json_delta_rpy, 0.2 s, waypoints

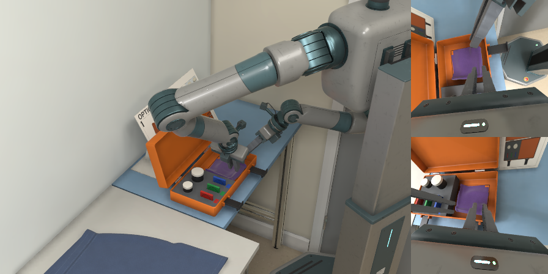R 380 208 75, 40 48 -78, 43 -85 -30, 16. L 333 293 76, 27 -37 -89, -89 -45 -8, 16. Base. Camera -927 1266 1337, 68 -45 -58, -56 -83 0

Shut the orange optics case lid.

{"right": {"position": {"x": 0.4, "y": 0.1, "z": 8.0}, "grip": 0.39}, "left": {"position": {"x": 0.4, "y": 0.1, "z": 8.0}, "rotation": {"roll": 0.4, "pitch": -0.2, "yaw": 0.0}, "grip": 0.39}}
